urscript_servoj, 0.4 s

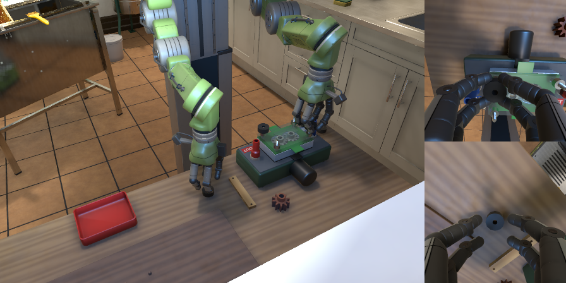R joints 8 -15 70 44 137 123 -4, 499 -258 915, 0 0 -100, -69 73 0, 35, tips 18 -25 146, 18 25 146, -18 25 146, -18 -25 146. L joints -17 -5 81 30 49 -133 158, 521 60 1002, 0 0 -100, 1 -100 0, 8, tips 19 11 145, 18 -13 146, -18 -12 146, -18 11 145. Torso joints 796. Base. Camera 1087 -517 1548, -71 34 -61, 45 89 -3
servoj([0.1434, -0.2672, 1.2286, 0.7710, 2.3959, 2.1474, -0.0760]) # right
rq_move(185) # right
set_thumb([0.018, -0.025, 0.146]) # right
set_index([0.018, 0.025, 0.146]) # right
set_middle([-0.018, 0.025, 0.146]) # right
set_ring([-0.018, -0.025, 0.146]) # right
servoj([-0.3049, -0.0960, 1.4087, 0.5302, 0.8581, -2.3295, 2.7507]) # left
rq_move(239) # left
set_thumb([0.019, 0.011, 0.145]) # left
set_index([0.018, -0.013, 0.146]) # left
set_middle([-0.018, -0.012, 0.146]) # left
set_ring([-0.018, 0.011, 0.145]) # left
set_torso([0.796])
set_base([0.000, 0.000, 0.0000])

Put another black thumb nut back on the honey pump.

servoj([0.1432, -0.2680, 1.2292, 0.7714, 2.3955, 2.1478, -0.0760]) # right
set_thumb([0.018, -0.026, 0.147]) # right
set_index([0.018, 0.026, 0.146]) # right
set_ring([-0.018, -0.026, 0.146]) # right
servoj([-0.3047, -0.0958, 1.3864, 0.5457, 0.8523, -2.3211, 2.6781]) # left
rq_move(255) # left
set_thumb([0.018, 0.005, 0.142]) # left
set_index([0.019, -0.004, 0.142]) # left
set_middle([-0.018, -0.002, 0.142]) # left
set_ring([-0.018, 0.002, 0.141]) # left
set_base([0.000, 0.000, -0.0003])
